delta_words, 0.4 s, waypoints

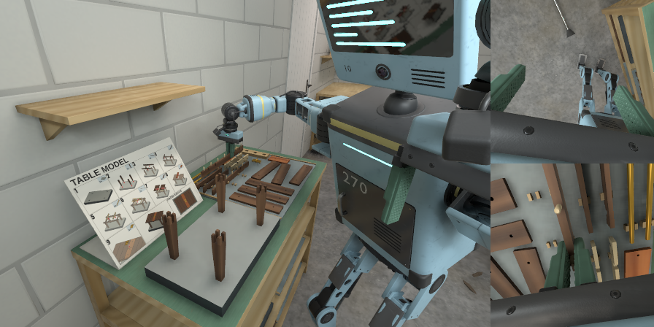R -64 488 1124, -1 100 0, -88 -1 48, 7. L 201 181 194, 0 100 0, -40 0 92, 110. Base. Camera 621, 1 43 90, 100 -1 0

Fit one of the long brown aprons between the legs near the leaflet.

R right 33 up 82 near 139 tipaway 0 close 7 L right 0 B500500500
